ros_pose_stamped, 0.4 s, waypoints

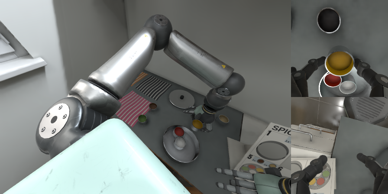R 364 -221 895, 1 0 -100, -42 91 0, 61, tips 0 -35 145, 23 103 129, 0 44 147, -23 103 128. L 501 26 877, 7 -3 -100, -41 -91 0, 53, tips 0 37 145, 23 -103 129, 0 -34 146, -23 -95 135. Base. Head 45 48. Camera 111 54 1388, 47 48 -74, 71 -71 0
right_pose: {position: {x: 0.3638, y: -0.2207, z: 0.8950}, orientation: {x: -0.215, y: 0.977, z: 0.001, w: 0.006}}
right_gripper: {position: 0.0611}
right_thumb: {thumb_x: 0.0000, thumb_y: -0.0350, thumb_z: 0.1454}
right_index: {index_x: 0.0230, index_y: 0.1031, index_z: 0.1285}
right_middle: {middle_x: 0.0000, middle_y: 0.0438, middle_z: 0.1469}
right_ring: {ring_x: -0.0230, ring_y: 0.1032, ring_z: 0.1282}
left_pose: {position: {x: 0.5005, y: 0.0262, z: 0.8773}, orientation: {x: 0.978, y: -0.207, z: 0.039, w: 0.008}}
left_gripper: {position: 0.0534}
left_thumb: {thumb_x: 0.0000, thumb_y: 0.0372, thumb_z: 0.1447}
left_index: {index_x: 0.0230, index_y: -0.1026, index_z: 0.1287}
left_middle: {middle_x: 0.0000, middle_y: -0.0339, middle_z: 0.1464}
left_ring: {ring_x: -0.0230, ring_y: -0.0953, ring_z: 0.1355}
base: {forward: 0.0000, left: 0.0000, turn_left: 0.000}
head: {pan: 0.786, tilt: 0.836}

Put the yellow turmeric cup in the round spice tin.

right_pose: {position: {x: 0.3638, y: -0.2205, z: 0.8951}, orientation: {x: -0.215, y: 0.977, z: 0.001, w: 0.006}}
right_gripper: {position: 0.0613}
right_thumb: {thumb_x: 0.0000, thumb_y: -0.0351, thumb_z: 0.1453}
right_index: {index_x: 0.0230, index_y: 0.1026, index_z: 0.1289}
right_middle: {middle_x: 0.0000, middle_y: 0.0443, middle_z: 0.1475}
right_ring: {ring_x: -0.0230, ring_y: 0.1027, ring_z: 0.1288}
left_pose: {position: {x: 0.4305, y: 0.0199, z: 0.8779}, orientation: {x: 0.975, y: -0.217, z: 0.037, w: 0.008}}
left_gripper: {position: 0.0388}
left_thumb: {thumb_x: 0.0000, thumb_y: 0.0235, thumb_z: 0.1426}
left_index: {index_x: 0.0230, index_y: -0.1027, index_z: 0.1287}
left_middle: {middle_x: 0.0000, middle_y: -0.0130, middle_z: 0.1415}
left_ring: {ring_x: -0.0230, ring_y: -0.0947, ring_z: 0.1362}
